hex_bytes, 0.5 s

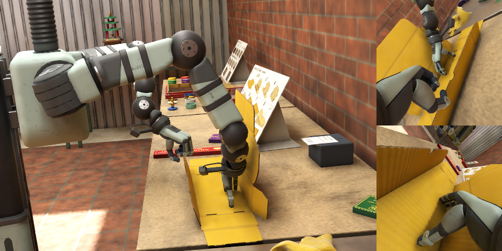R 78 525 1214, 1 100 4, -2 -4 100, 81, tips 13 -13 102, 18 89 104, 4 90 105, -11 90 102. L -47 446 1307, 15 99 -5, -91 16 39, 0, tips 14 -24 91, 17 -28 64, 5 -36 62, -9 -34 56. Base. Camera 537, -2 25 97, 100 7 0

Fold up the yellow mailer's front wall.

8018048008008008000FB7FC7F37F48008008007F17F18018008008003148358166387F4A4BFEE800800800800800800800800800800800800800800800
